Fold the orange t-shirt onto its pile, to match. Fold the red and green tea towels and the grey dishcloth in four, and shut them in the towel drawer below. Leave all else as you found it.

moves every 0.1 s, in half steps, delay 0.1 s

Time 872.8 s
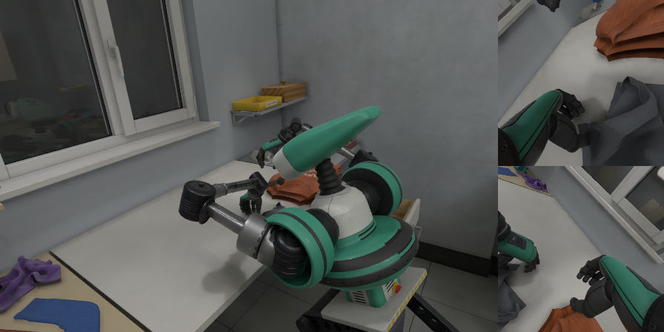C520 R509621570486599503404486523039t515520624i521574626m504575625r488575622l473577609e609622551 L491663536499600501537501407040t514481624i521426625m504426625r487425622l472423609e452596443

Lt501500500
hold
Lt502500500
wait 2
Lt501499500i500501500r500504500l500504500
Lt501494500i500503500m500502500r500506500l500506500
Lt502486498i500507499m501504499
Lt502479496i500511498m501506499l500503500
Lm500505499r500503500l500503500
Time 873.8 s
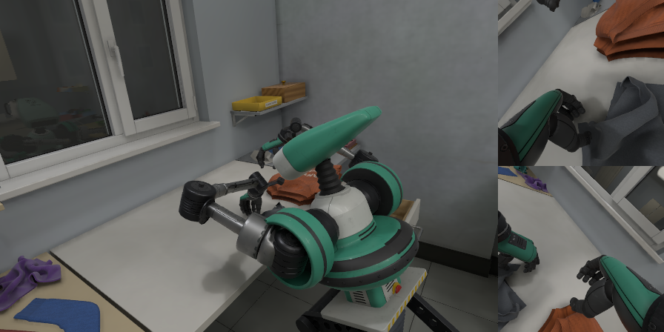C520 R509621570486599503404486523039t515520624i521574626m504575625r488575622l473577609e609622551 L491663536499600501537501407028t515473623i521431625m504429625r487431622l472429609e453596443

L500504500t499510502i500495501m500498501r500496500l500497500
L501504497t499510503i500496501m500498501r500501500l500501500
L501506497t499505502i500497501m500499501r500504500l500504500
Lt500508502i500498501r500500499l501500500
Lt500510502i500499501r500498500
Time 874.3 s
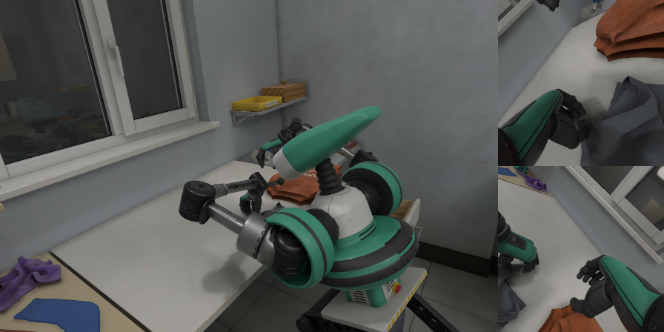C520 R509621570486599503404486523039t515520624i521574626m504575625r488575622l473577609e609622551 L491663536499600502536502407022t515469623i521432625m504430625r487434622l472431610e452596443

Lt500505501r501500500l500500499
L499508498t500499501i500502500m500501500r500504500l500504500
L499506498500500500500t501491498i500505498m500503499r500505500
L499506498503500501500t502481494i500511497m500505498l500503500
L499506498t502481494i500510497m500506498r500502500l500503500
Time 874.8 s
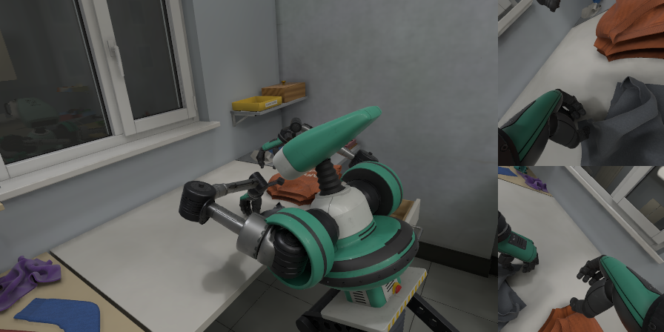C520 R509621570486599503404486523039t515520624i521574626m504575625r488575622l473577609e609622551 L491663536499600502536502407017t515466623i521435624m504433625r487435622l473433609e452597443

L499504498503500501500t502481492i499510497m500506498
L501502497504500500500t501488495i499508498m500505499r500503500l500502500
L501502497505500502500m500504499r500503500l500502500
Lt501498500i500505499m500502501r500503500l500503500
L499504498503500501500t499515507i501495502m500497503
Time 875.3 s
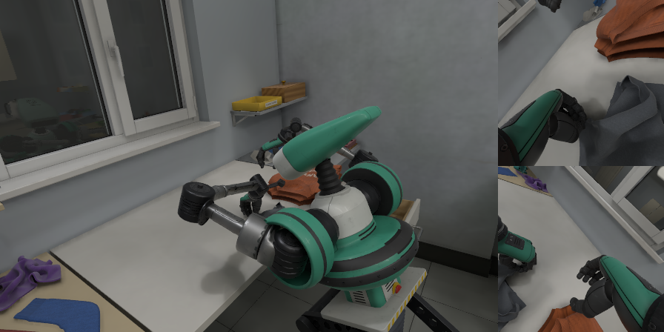C520 R509621571486599503404486523039t515520624i521574626m504575625r488575622l473577609e609622551 L491663536498600506536506407000t516450618i520442623m504441622r488439622l472437609e452597442

L499504498503500501500t499511507i501499502m500500503r500505500l500505500
L499504498503500501500t499508505m500502502l500505500
L502506499503500501500t499503503i500502501m500504501r500505500l500506500
Lt499501502i500504500m500505500r500505500l500506500
Lt500500501i500505500m500506499r500505500l500506500
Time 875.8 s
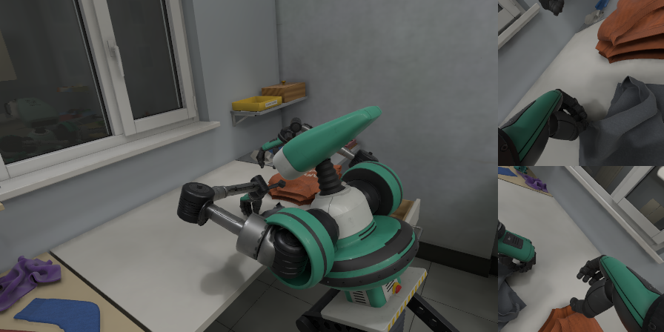C520 R509621570486599503404486523039t515520624i521574626m504575625r488575622l473577609e609622551 L491663536497600509536509407000t515456623i521441625m504442626r487445622l472444609e451597442

Lt500498501i500505500m500506500r500505500l500506500
L497508499i500505500m500505500r500505500
Li500506500m500506500r500504500
Lt500498500i499508499m500507499
Li499509498m500506499
